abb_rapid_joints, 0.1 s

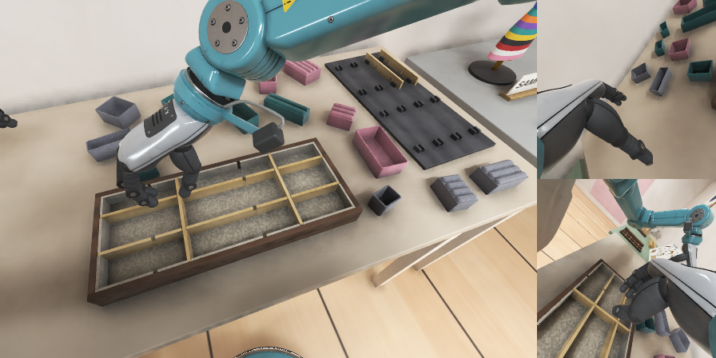R joints 134 3 -116 97 -17 31 120, 390 141 104, -6 14 -99, -33 93 15, 27, tips 15 26 124, 21 68 125, 5 68 126. L joints 16 71 29 125 72 -92 24, 456 427 126, 0 0 -100, -100 0 0, 96, tips 15 12 123, 21 -106 124, 4 -106 125. Torso joints 172. Base. Head 0 54. Camera 203 0 394, 59 0 -81, 0 -100 0
T_ROB_R: MoveAbsJ [134.3,2.8,-116.3,96.8,-17.5,30.9,120.3], vmax, fine, tool0;
T_ROB_R: g_MoveTo 27.0;
T_ROB_R: Set_thumb [15.3,25.7,124.3];
T_ROB_R: Set_index [21.4,68.0,125.2];
T_ROB_R: Set_middle [4.6,67.5,125.6];
T_ROB_L: MoveAbsJ [15.9,70.5,28.8,124.6,72.2,-91.7,23.7], vmax, fine, tool0;
T_ROB_L: g_MoveTo 96.0;
T_ROB_L: Set_thumb [15.2,12.0,123.1];
T_ROB_L: Set_index [21.2,-105.7,124.2];
T_ROB_L: Set_middle [4.1,-106.2,125.3];
Set_torso [172.0];
Set_base [0.0,0.0,0.0];
Set_head [0.0,53.9];

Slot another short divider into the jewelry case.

T_ROB_R: MoveAbsJ [134.2,2.8,-116.3,96.6,-17.5,31.0,120.2], vmax, fine, tool0;
T_ROB_R: g_MoveTo 27.4;
T_ROB_R: Set_thumb [15.4,25.9,124.3];
T_ROB_R: Set_index [21.3,67.9,125.2];
T_ROB_R: Set_middle [4.6,67.6,125.5];
T_ROB_L: MoveAbsJ [16.0,70.7,28.5,124.5,72.2,-91.5,23.8], vmax, fine, tool0;
T_ROB_L: Set_thumb [15.1,12.0,123.1];
Set_base [1.6,-2.7,0.6];
